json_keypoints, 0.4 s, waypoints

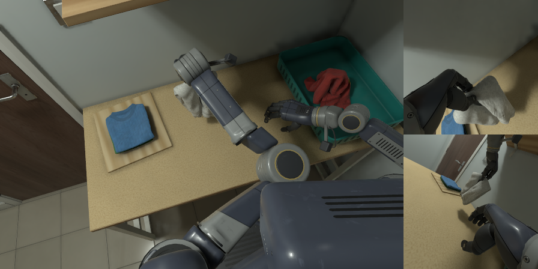R 443 -175 934, 27 31 -91, 61 68 41, 51, tips 15 14 124, 21 80 125, 4 80 125, -13 81 121, -28 82 110. L 621 50 1058, 9 0 -100, -99 5 -9, 2, tips 15 -41 123, 20 -58 126, 3 -57 126, -12 -50 122, -28 -52 109. Base. Camera 86 115 1687, 46 -4 -88, -26 -96 -9
{"right": {"points": [410.3, -211.9, 1043.2, 421.0, -199.2, 919.1, 464.3, -150.5, 948.4], "thumb": [14.5, 13.6, 123.9], "index": [21.1, 80.0, 125.1], "middle": [3.8, 80.0, 125.1], "ring": [-12.8, 81.1, 121.3], "little": [-27.7, 82.4, 109.6]}, "left": {"points": [610.2, 49.6, 1177.4, 610.2, 50.2, 1056.9, 631.8, 49.2, 1058.8], "thumb": [15.2, -40.8, 123.3], "index": [20.2, -57.9, 126.4], "middle": [3.4, -56.9, 125.9], "ring": [-12.2, -50.4, 121.6], "little": [-27.5, -51.5, 109.4]}, "base": [0.0, 0.0, 0.000]}

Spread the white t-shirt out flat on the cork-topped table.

{"right": {"points": [408.4, -209.9, 1041.1, 419.5, -196.3, 917.1, 461.9, -146.8, 947.1], "thumb": [14.7, 13.3, 123.9], "index": [21.0, 79.9, 125.2], "middle": [3.8, 80.2, 125.1], "ring": [-12.8, 81.3, 121.3], "little": [-27.6, 81.9, 109.6]}, "left": {"points": [611.6, 48.1, 1176.9, 612.4, 48.4, 1056.5, 632.3, 48.2, 1058.3], "thumb": [17.5, -58.6, 115.7], "index": [19.8, -43.6, 121.1], "middle": [4.1, -49.3, 122.5], "ring": [-12.1, -49.7, 121.3], "little": [-27.6, -51.5, 109.4]}, "base": [0.1, 0.0, 0.000]}
